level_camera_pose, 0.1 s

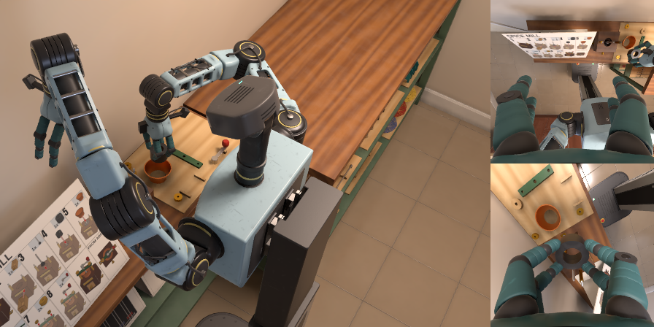R -119 1336 1183, 1 100 0, 48 0 -88, 32, tips 20 -23 130, 19 25 131, -19 22 130, -19 -22 130. L -275 989 892, 0 100 0, 51 0 86, 112, tips 19 66 131, 19 -66 131, -19 -66 131, -19 66 131. Base. Camera 1572, 7 76 65, 100 -9 0
R470834546501600500548500412032t500500500i500500500m500500500r500500500 L431747473500600500551500586112t500500500i500500500m500500500r500500500 B500500500

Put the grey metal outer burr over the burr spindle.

R456832537500600500548499412017t499516495i500472489m500477491r500524490
